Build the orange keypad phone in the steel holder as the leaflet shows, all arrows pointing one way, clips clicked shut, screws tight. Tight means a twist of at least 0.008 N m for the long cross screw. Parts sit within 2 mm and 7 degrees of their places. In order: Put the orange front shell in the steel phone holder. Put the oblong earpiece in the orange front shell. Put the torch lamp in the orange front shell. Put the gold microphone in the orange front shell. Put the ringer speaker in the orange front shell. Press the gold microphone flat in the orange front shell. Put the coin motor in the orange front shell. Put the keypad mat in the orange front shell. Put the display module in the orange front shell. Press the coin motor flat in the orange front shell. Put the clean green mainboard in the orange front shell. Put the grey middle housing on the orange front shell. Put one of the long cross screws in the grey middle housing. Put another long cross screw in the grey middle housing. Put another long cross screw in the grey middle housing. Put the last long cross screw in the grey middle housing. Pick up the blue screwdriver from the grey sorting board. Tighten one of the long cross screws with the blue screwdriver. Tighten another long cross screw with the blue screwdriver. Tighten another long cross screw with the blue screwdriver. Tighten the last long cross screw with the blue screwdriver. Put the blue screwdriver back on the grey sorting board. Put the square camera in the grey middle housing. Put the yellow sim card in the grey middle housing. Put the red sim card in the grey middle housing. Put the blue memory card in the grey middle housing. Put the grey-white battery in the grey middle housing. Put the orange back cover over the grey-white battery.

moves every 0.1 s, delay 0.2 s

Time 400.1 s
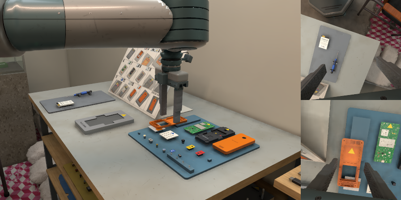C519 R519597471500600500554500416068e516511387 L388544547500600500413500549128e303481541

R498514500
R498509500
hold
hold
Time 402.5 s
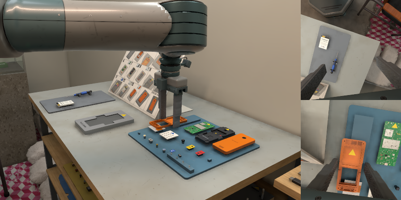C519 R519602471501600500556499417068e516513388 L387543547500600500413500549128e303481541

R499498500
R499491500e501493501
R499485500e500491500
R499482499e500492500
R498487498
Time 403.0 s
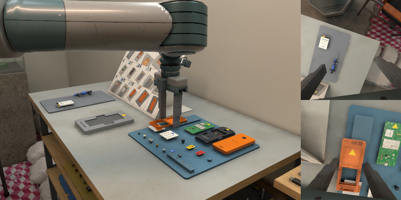C519 R519602471500600500556499417068e516513388 L388544547500600500413500549128e303481541

hold
hold
hold
R499506500
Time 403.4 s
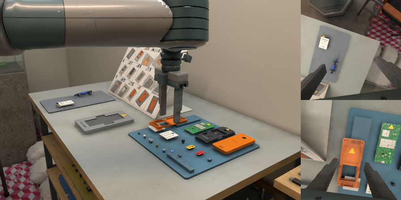C519 R519597471500600500556500417068e516511387 L387543547500600500413500549128e303481541

R498513500
R498516500
R498515500
R499509500
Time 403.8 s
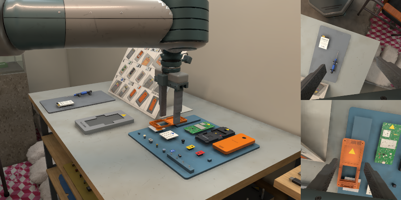C519 R519600471500600500556500417068e516512388 L388543547500600500413500549128e303481541

hold
hold
hold
R499498499
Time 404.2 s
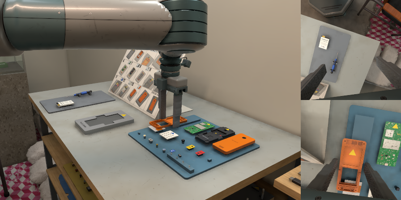C519 R519602471501600500556499417068e516513388 L387543547500600500413500549128e303481541

R499491499
R499486499
R499482499
R498487499
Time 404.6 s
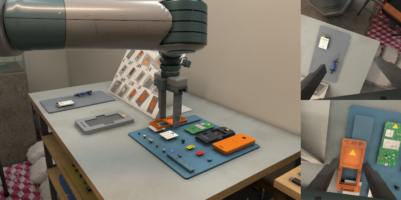C519 R519602471500600500556499417068e516513388 L388544548500600500413500549128e303481541

hold
hold
R499498500
hold
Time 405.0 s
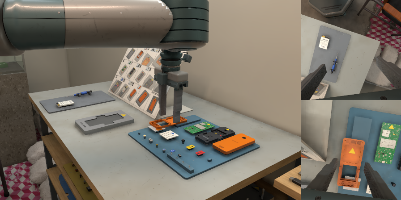C519 R519597471500600500556500417068e516511387 L387543547500600500413500549128e303481541

hold
hold
R499506499
R499513500
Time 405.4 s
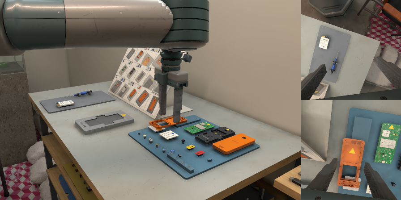C519 R519597471500600500556500417068e516511387 L388543547500600500413500549128e303481541

R499517499
R499515499
R499509499
hold
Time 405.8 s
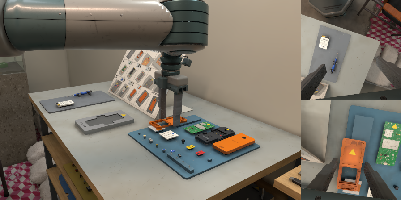C519 R519602471500600500556500417068e516513388 L388544547500600500413500549128e303481541

hold
hold
R499505499500500501500
R499503499
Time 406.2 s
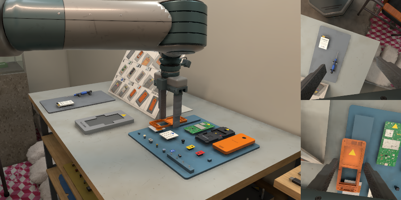C519 R519602471501600500556499417068e516513388 L387543547500600500413500549128e303481541

R499498499
R499491499
R499485500
R499482500
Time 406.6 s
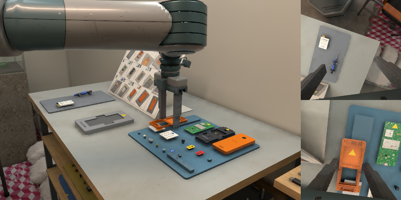C519 R519602471500600499556499417068e516513388 L388544548500600500413500549128e303481541

R498487499
R498493499
hold
hold
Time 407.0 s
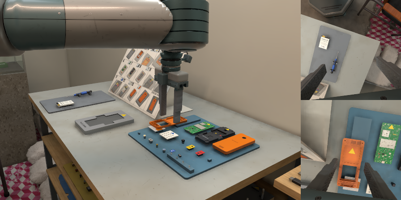C519 R519597471500600500556500417068e516511387 L388543547500600500413500549128e303481541

hold
R498501499500500501500
R497504499499500502500
R497506499
